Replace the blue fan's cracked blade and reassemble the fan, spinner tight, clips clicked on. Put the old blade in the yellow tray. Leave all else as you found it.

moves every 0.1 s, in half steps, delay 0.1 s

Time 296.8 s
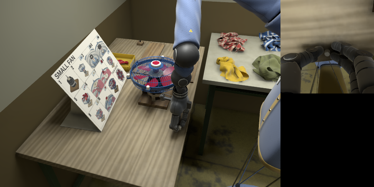C539 R535695433501600502547498588017t500479676i515519678m485519678e551540513

hold
hold
Rt500503501i500496501m500495500
hold
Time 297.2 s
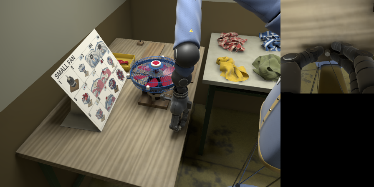C539 R535695433500600501547499588016t500480676i515518678m485519678e551541513

Rt500504500i500495500m500495500
Rt500501500i500499500m500499500
Rt500504499i500497499m500497499
Rt500507498i500495498m500495498
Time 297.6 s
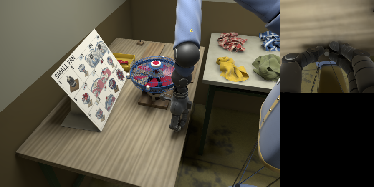C539 R535695433500600501547499588011t500481676i515515678m485514678e551541514

Rt500509497i500494498m500494498
hold
Rt500506498
Rm500494498
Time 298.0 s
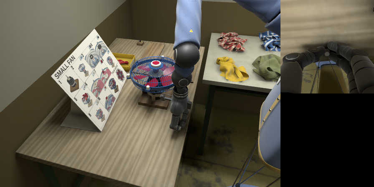C539 R535695433501600501547499588005t500484675i515509676m485514678e551541513

R503494501
R503478501e511482498
R500450500e526460500
R500420500e543442508
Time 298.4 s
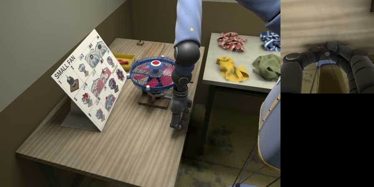C539 R535690433501600502547498588004t500485675i515509676m485514678e554536513

R498396501t500503499i500501500m500495498e559432517
R498382504i500500499m500494498e570428519
R492378510t500504499i500499500m500493498e576428522
R489378519t500505498e580434525
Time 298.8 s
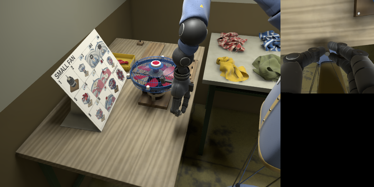C539 R535667435500600502547498588004t500484676i515509676m485514678e569520517

R480384532i500499500m500493497e581444529
R471394552503500498500t500506498i500499500m500492497
R462412570
R453430585
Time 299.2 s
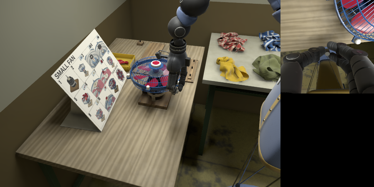C539 R529645446501600503547497588003t500485676i515508676m485514678e585510524

R447446596e549488532
R443458601503500498500
R443468603
R444482605
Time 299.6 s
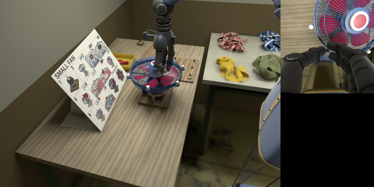C539 R518636467502600503547496588003t500485676i515508676m485514678e594508530

R443490608504500500500e511508517
R443494608e501512513
R443502603506500501500e488536534
R444512605e479546537
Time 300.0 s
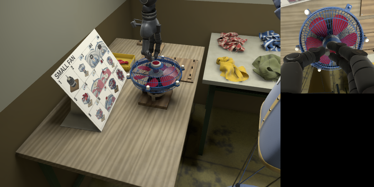C539 R505634490503600504547495588003t500485676i515508676m485514678e595512536

R446530601
R451546591504500500500t500504499e467554531
R462554570e464566537
R474550545e471554528
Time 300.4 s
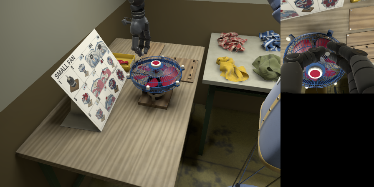C539 R495643509504600505547494588004t500485676i515508676m485514678e590523543

R487534525m500493497
Rt500503499i500501500m500494498
R501500497t500502499i500502500m500495498
Rt500501500i500503501m500496499
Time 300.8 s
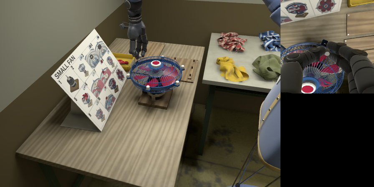C539 R493648513503600506547493588004t500484676i515508676m485514678e588526545

Rt500501500
Rm500496498
Rt500502499
R492502498498500501500
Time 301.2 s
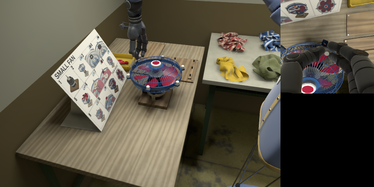C539 R493648513503600506547493588006t500483677i515510677m485513678e588526545

R484504501497500502500
R482508502497500502500
R488510500
R496510498
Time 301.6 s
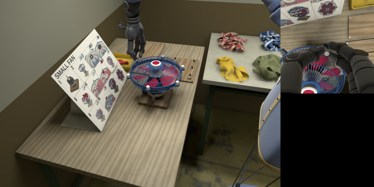C539 R490650514502600504547496588006t500483677i515510677m485513678e586529546

R500506496
R501506497
R501508497
R501508497
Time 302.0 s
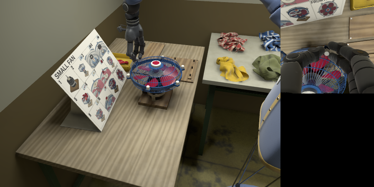C539 R490652514502600504547496588006t500483677i515510677m485513677e585530546

R501508497
hold
hold
hold
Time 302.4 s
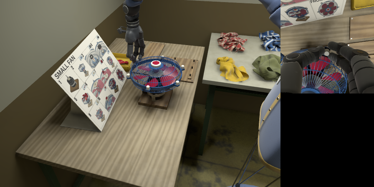C539 R490654514502600504547496588006t500483677i515510677m485513677e585531546

Rt500502499m500498499
Rt500501500m500499500
Rt500498500i500502500m500502500
Rt500497500i500503500m500503500
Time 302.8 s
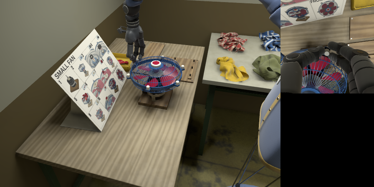C539 R490654514502600504547496588008t500482677i515511677m485514678e585531546

Rt500496500i500505500m500504500
hold
Ri500505501
Ri500504501m500502500
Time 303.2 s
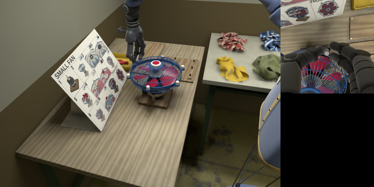C539 R490654514502600504547496588015t500479677i515516677m485518678e585531546

R503488498
R508470502498500501500i500502500
R515466509497500502500
R524480518495500503500i500501500
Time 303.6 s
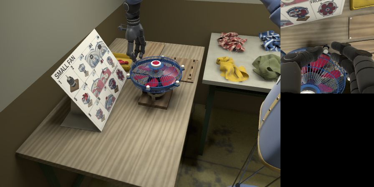C539 R491650515501600503547497588018t500479677i515519678m485519678e589529548

R522502519495500503500
R511516510
R502522499
R500524496
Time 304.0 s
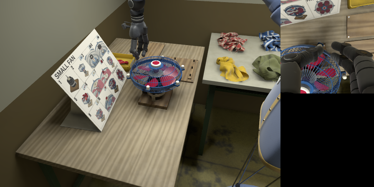C539 R494651517499600500547501588016t500480676i515519678m485519678e592531552

R502526499e490528514
hold
Rt500495503
R504524502
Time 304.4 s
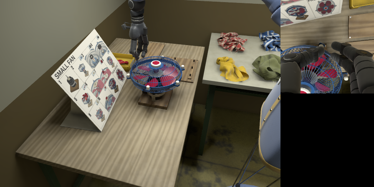C539 R493651517499600499547502588015t500482674i515519678m485519678e593533554

Rt500495504
R503514501t500483504i500510500m500510500
R504494502t500471503i500519500m500518500
R503466498t500459501i500526500m500525500
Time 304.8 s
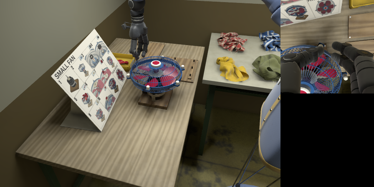C539 R494651518499600499547501588032t500473676i515527678m485527678e593533554

R507434488t500455498i500528500m500527500
R518412476t500477498i500526500m500526500
R533414462t500493500i500517500
R542430451t500504501e526462485
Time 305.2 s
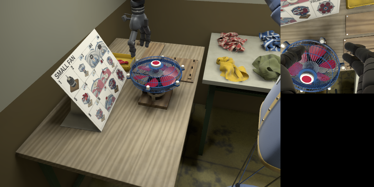C539 R497636514499600500547500588101t500434676i515558678m485557678e598525551

R547442444e528466489
R549450440m500501500e526472493
R553452438e527476494
R553452435e526476493
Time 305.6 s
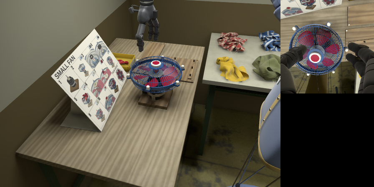C539 R507625502499600501547500588100t500438677i515560678m485560678e605518549

R553452435e526478493
R549456443e522480493
R537466455e517486496
R522478472e511492498
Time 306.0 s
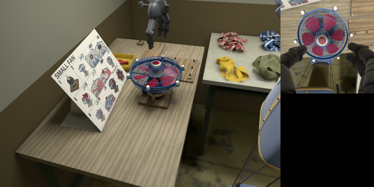C539 R517616491499600501547500588100t500438677i515560678m485560678e610513547

R510492486
hold
R501498497
hold
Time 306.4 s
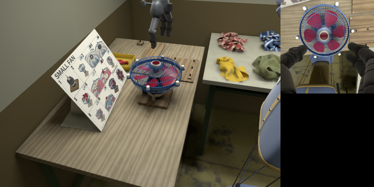C539 R518615489500600501547500588100t500438677i515560678m485560678e611512546

hold
hold
hold
hold
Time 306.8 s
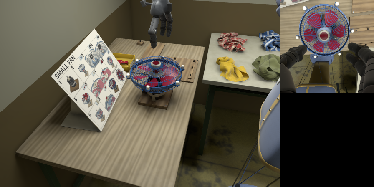C539 R519615489500600500547500588100t500438677i515560678m485560678e611512546

hold
hold
hold
hold
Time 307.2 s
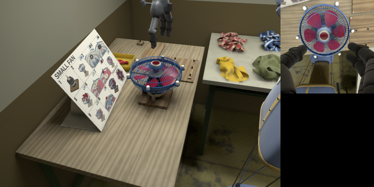C539 R519615489500600500547500588100t500438677i515560678m485560678e611512546

done
